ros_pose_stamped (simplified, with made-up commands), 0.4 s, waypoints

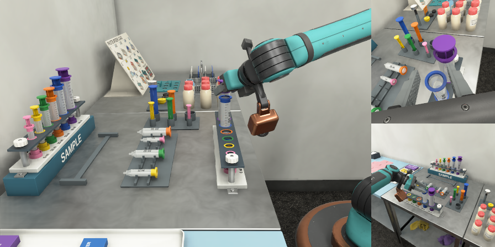R 536 -190 176, 11 -86 -51, -99 -13 0, 47. Camera 941 641 430, -29 -88 -36, -94 33 -4
pose: {position: {x: 0.5358, y: -0.1901, z: 0.1764}, orientation: {x: 0.651, y: -0.574, z: 0.373, w: 0.329}}
gripper: {position: 0.0472}

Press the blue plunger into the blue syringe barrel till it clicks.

pose: {position: {x: 0.5639, y: -0.2520, z: 0.2291}, orientation: {x: 0.600, y: -0.701, z: 0.255, w: 0.291}}
gripper: {position: 0.0482}
